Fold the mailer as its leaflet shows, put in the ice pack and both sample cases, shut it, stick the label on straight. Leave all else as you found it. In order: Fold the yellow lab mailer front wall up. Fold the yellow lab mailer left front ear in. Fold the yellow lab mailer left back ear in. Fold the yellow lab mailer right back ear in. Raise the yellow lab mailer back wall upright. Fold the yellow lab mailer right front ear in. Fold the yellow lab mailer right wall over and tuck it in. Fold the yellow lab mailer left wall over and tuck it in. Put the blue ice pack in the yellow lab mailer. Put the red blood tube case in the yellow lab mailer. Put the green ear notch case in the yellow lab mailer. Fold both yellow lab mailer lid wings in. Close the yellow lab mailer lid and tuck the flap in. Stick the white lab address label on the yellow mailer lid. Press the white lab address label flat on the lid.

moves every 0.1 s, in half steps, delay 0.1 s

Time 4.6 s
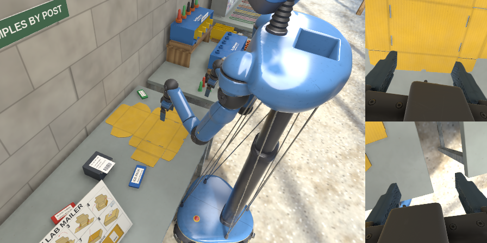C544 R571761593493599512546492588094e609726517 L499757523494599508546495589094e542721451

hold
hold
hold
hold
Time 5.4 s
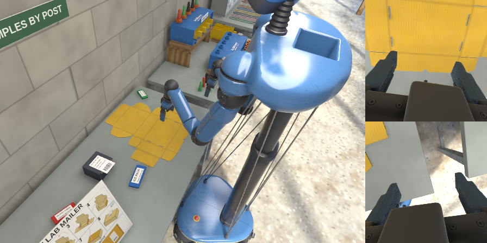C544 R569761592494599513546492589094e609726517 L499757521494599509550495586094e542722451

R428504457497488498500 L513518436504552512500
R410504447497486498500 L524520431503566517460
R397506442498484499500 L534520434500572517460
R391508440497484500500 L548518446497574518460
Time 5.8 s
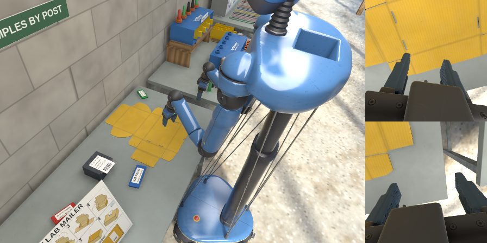C544 R552762581495599510537492592094e609726520 L503761507489598515582500558046e550726437

R391508440496484499500 L560516464492574519462
R391508440496482499500 L573516483486576520500
R391508440496482499500 L583518497482576519500
R392508438496484499500 L579518506480568515500
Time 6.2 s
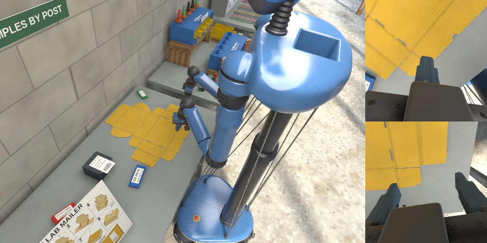C544 R528764568495600508525494597094e601726526 L517765501484598515599516504000e559726422

R390506437496484499500 L569518510480558511500
R389506439496484499500 L549514510484542508500
R391506440496484499500 L530510506489524505500
R391508440497482498500 L515504503494510501500
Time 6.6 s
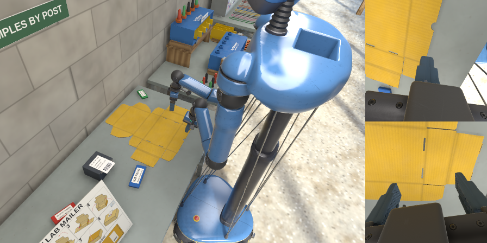C544 R505766554496600505513496599094e585723529 L530768502480598509591522464000e558726420

R391506440496482499500
R402504445496486499500 L500500500
R417504454497488500500
R440502467499490502500
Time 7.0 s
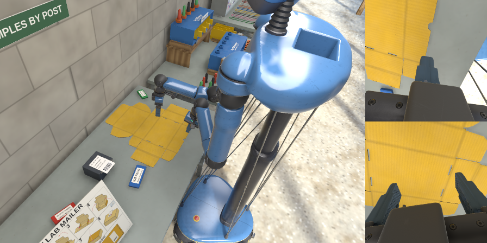C544 R483767541498600502501498600094e565716529 L531769503480598508590521461000e558726421

R462500481499494502500
R484500491
hold
hold
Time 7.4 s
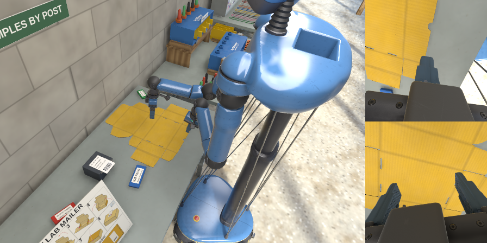C544 R476768537497600501498499600094e557711528 L531769503480598508590521461000e558726421

hold
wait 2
R499500502
L498498499
hold
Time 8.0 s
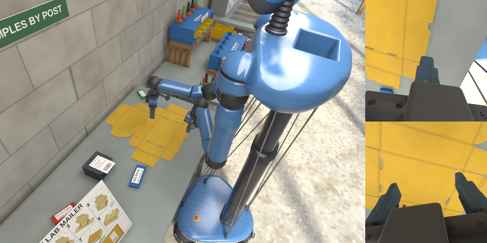C544 R476768537497600501498499600094e557711528 L531769503480598508590521461000e558726421

L501500498
hold
L500500500
R498504499 L500504500
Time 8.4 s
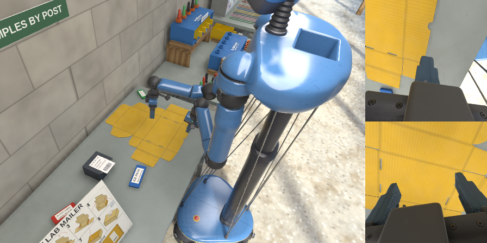C544 R476768538497600501498499600094e557711528 L531769502480598508590521461000e558726421

R498514499e497514500 L500514500e500516500
R500530500e498532499 L500530500e500534500
R500544500e500542500 L500542500e500542500
R500552500e500540500 L500552500e501542498
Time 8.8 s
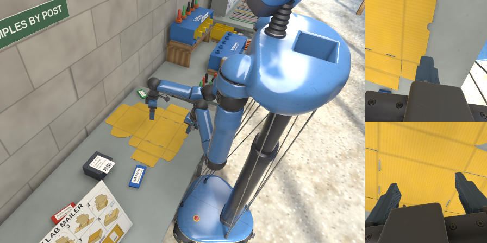C544 R476772537497600501498499600094e557715528 L531773502480598508590521461000e558730421

R500546500e500540500 L500548500e501540498
R500540500e500540500 L500540500e500540500
R500536500e500540500 L500536500e500540500
R503540500e500540500 L500538500e500540500
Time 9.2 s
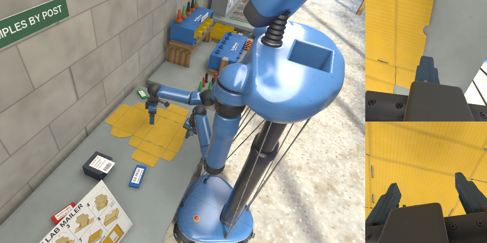C544 R476782538497600501498499600094e557724528 L531783502480598508590521461000e558739421

R500538500e500540500 L500538500e500540500
R500536500e497540500 L500536500e500540500
R500526500e499540502 L500526500e499540502
R500512500e500524500 L502512501e500526503
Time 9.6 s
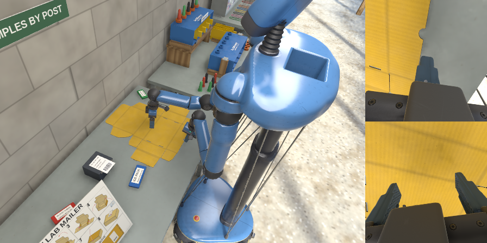C544 R476791538497600501498499600094e557733528 L531792502480598508590521461000e558747420

hold
L500500500
hold
hold
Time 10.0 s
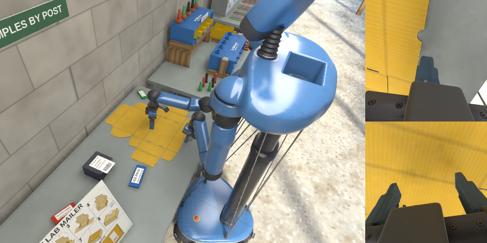C544 R476792538497600501498499600094e557736528 L531793503480598508590521461000e558751421

R501510498 L500508500497500493500
R501522498 L500514500495498487500
R501534498 L498524499494494481500
R498540499 L498530499492492477500
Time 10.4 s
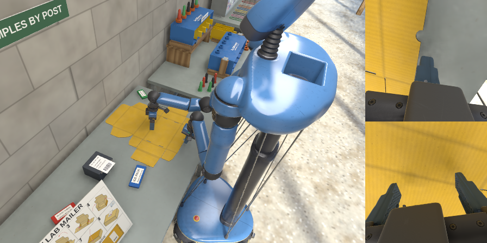C544 R476794537497600501498499600094e557736528 L531795503485599506591516462000e558751422

R498538499 L497532500492492480500
R498532499 L500528500493496485500
R501526498500500500500 L500520500497498490500
R502528501 L497512500
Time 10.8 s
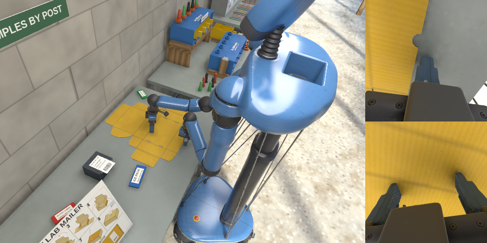C544 R476801537497600500497500600094e556735528 L531801502500600500594500466000e557751427

hold
hold
L494508501
L492506501
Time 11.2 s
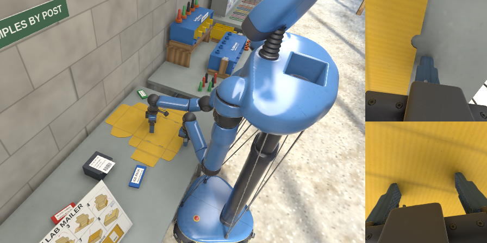C544 R476801537497600500497500600094e555734528 L531801502501600500594499466000e557751428

L481506506
L472506512
L473504510502500501500
L484500506506500502500
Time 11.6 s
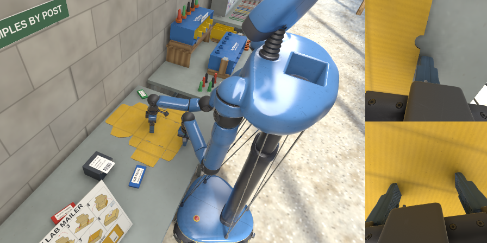C544 R476801537497600500497500600094e555734528 L530801503502600500594498466000e556751430

R503528500 L487492505519500501500
L487482505534500500500
L483472510545506502500
L478466511546510511500
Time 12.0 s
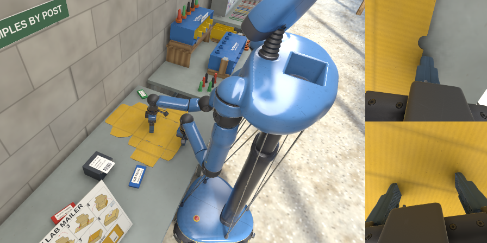C544 R475801537497600500498500600094e555734528 L528800504503599512594502466000e558751424

L467458516538510522500
L459454520527508531500
R508528499502498497500 L447456526519504535500
L438464532516500536500
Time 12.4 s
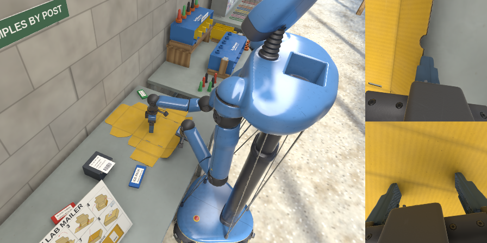C544 R475801537496600500498500600093e555734528 L524792505492592538589523461000e564749413

L436484543510498531500
L439500548502496526500
L442514545496494517500
L446526535491494509500
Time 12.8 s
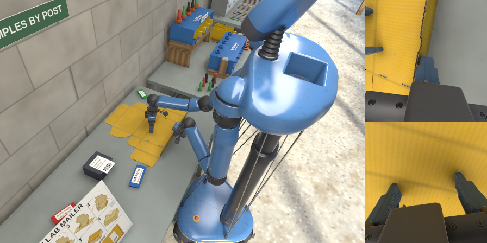C544 R475801537497600500498500600093e555734528 L512787512472586543582545464000e562750416

L454532527490494507500
L466532517489494505500
L480522511493496503500
hold
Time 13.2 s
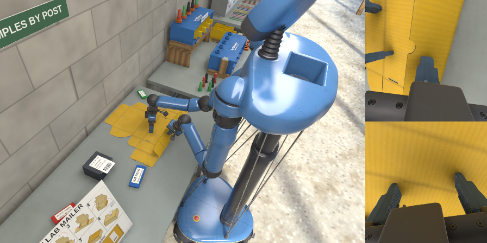C544 R475801537497600500498500600093e555734528 L503793517465587535581547465000e557751425

hold
hold
hold
hold
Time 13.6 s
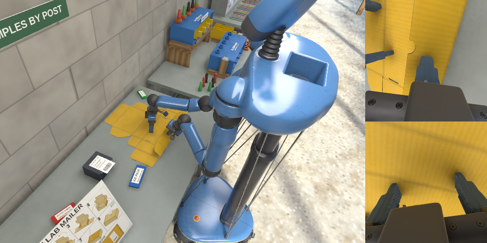C544 R475801537497600500498500600093e555734528 L503793518464587534581547465000e557751426

hold
hold
L497504500500498500500
L508486486500482500500
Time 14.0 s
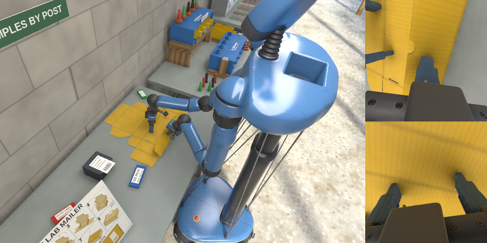C544 R475801537497600500498500600093e555734528 L503793518464587534581547465000e557751426

L520468468501462498500
L537460458500440497500
L547462455500428497500
L533474467504446491500
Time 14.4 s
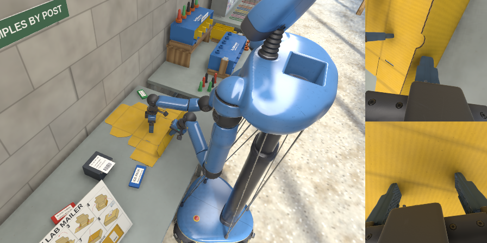C544 R475801537497600500498500600093e555734528 L508787512457587524588546488000e558751424

L513492478512468479500
L505502476521474466500
L505506469528472456500
L507508466529470452500
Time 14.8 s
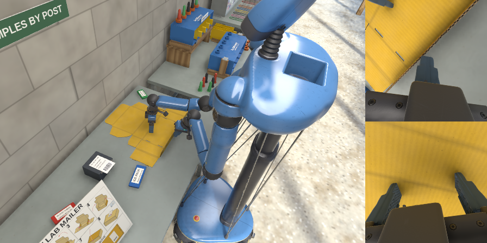C544 R475801537497600500498500600093e555734528 L513784506465591519593532520000e559751421

L507508466529468452500
L502508462527464455500
L497510456520456461500
L488518445510444465500
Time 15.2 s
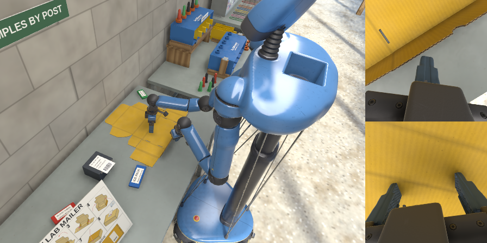C544 R475801537497600500498500600093e555734528 L515785498491593535589492545000e566749414

L478526433501434471500
L470532432497436476500
L465532441498448482500
L467530457500464490500
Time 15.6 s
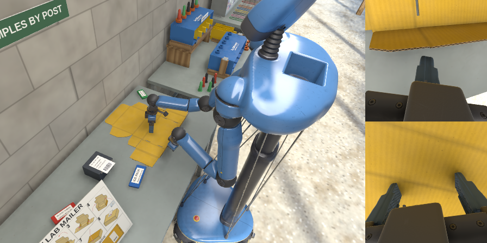C544 R475801537497600500498500600093e555734528 L511790484495593537556472578000e574748412

L467522474499478494500
L452512495499492494500
L435502513497500493500
L437502534496502492500
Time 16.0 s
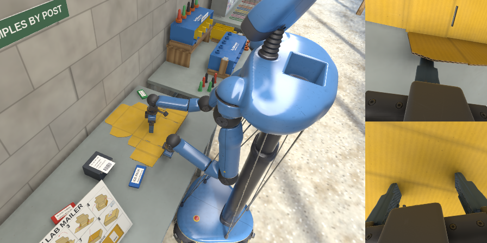C544 R475801537497600500498500600093e555734528 L504795477494593536538469587000e575748416

L448504554496504492500
L455500574496504492500
L466494583496502492500
L495492577495502494500
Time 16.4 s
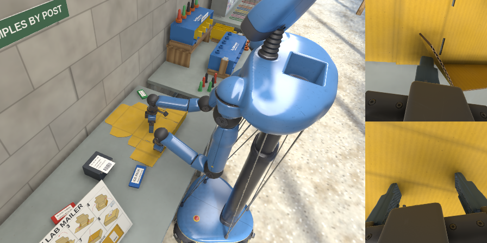C544 R475801537497600500498500600093e555734528 L492795488501594533538469587000e558751426

L525494562492502494500
L540502540490502498500
L541508522490502500500
L526508508493502500500
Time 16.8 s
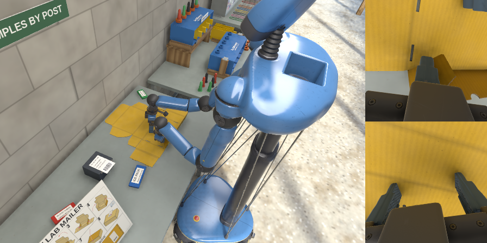C544 R475801537497600500498500600093e555734528 L495794501505596527538473588000e550750432

L507504505
hold
hold
hold
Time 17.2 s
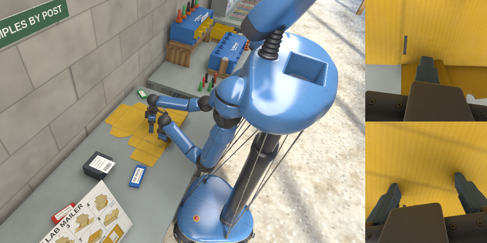C544 R475801537497600500498500600093e555734528 L499794502505597524539476589000e551750432

hold
hold
L496504502
hold
hold
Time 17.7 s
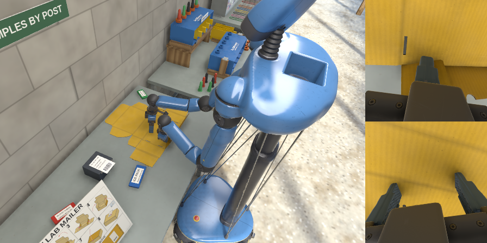C544 R475801537497600500498500600093e555734528 L499795503505597524539476589000e551750432

hold
L483476496504496508500
L472448488508494516500
L471432475514494522500
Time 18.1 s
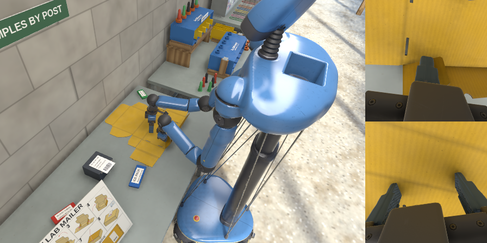C544 R475801537497600500498500600093e555734528 L497791502500596526539475589000e551750432

L473432469515494523500
L465452490505494521500
L451482514491496516500
L426508514483502510500
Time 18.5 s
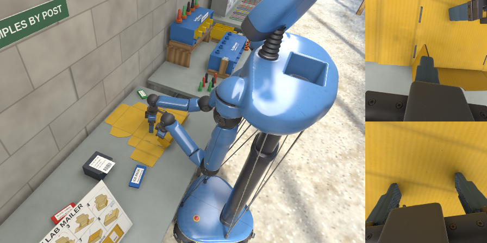C544 R475801537497600500498500600093e555734528 L490778498484593532539476589000e555751428

L404526501479504505500
L393538486480504501500
L392542476480506498500
L393544471481506496500
